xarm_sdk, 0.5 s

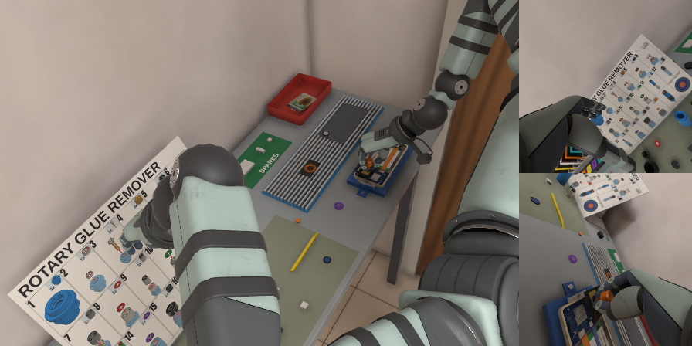R 377 -255 60, 13 -4 -99, 91 39 10, 0, tips 13 34 104, 20 47 105, 5 41 104, -8 36 47. L 467 292 332, 0 0 -100, -100 0 0, 81, tips 13 10 103, 18 -89 104, 3 -89 105, -11 -90 102. Base. Camera 90 513 879, 45 -54 -71, -83 -54 -11
right.set_servo_cartesian([377.4, -254.6, 59.6, 174.0, 4.8, 112.8])
right.set_gripper_position(0)
right.move_thumb(13.2, 33.5, 104.0)
right.move_index(20.1, 46.9, 105.2)
right.move_middle(4.8, 41.0, 103.7)
right.move_ring(-8.4, 36.0, 46.8)
left.set_servo_cartesian([467.0, 292.2, 331.7, 179.9, 0.1, -90.0])
left.set_gripper_position(850)
left.move_thumb(12.6, 10.3, 103.3)
left.move_index(17.7, -89.0, 104.3)
left.move_middle(3.4, -89.5, 105.3)
left.move_ring(-10.6, -90.1, 102.1)
base.move(0.0, 0.0, 0.0)

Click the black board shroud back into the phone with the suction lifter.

right.set_servo_cartesian([359.4, -267.5, 48.0, 174.5, 4.8, 112.3])
right.move_thumb(15.6, 42.3, 101.2)
right.move_index(18.4, 39.6, 103.3)
right.move_middle(4.6, 38.6, 103.0)
right.move_ring(-8.3, 36.0, 46.7)
left.set_servo_cartesian([467.7, 292.6, 330.9, 179.9, 0.0, -90.0])
base.move(0.0, 0.1, 0.0)
